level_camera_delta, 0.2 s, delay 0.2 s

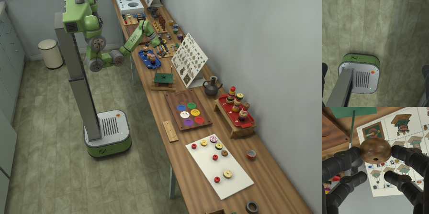R 27 1021 1604, 57 82 -9, 16 0 99, 35, tips 18 -25 146, 18 26 147, -18 19 145, -18 -19 145. L -674 1133 2336, 0 100 0, 93 0 36, 126, tips 18 74 147, 18 -74 147, -18 -74 147, -18 74 147. Base. Camera 2141, 0 71 70, 100 0 0

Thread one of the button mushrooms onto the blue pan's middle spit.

R499499500500500500485t500505499i500492498m500500500r500500500 L499500500 B496553498
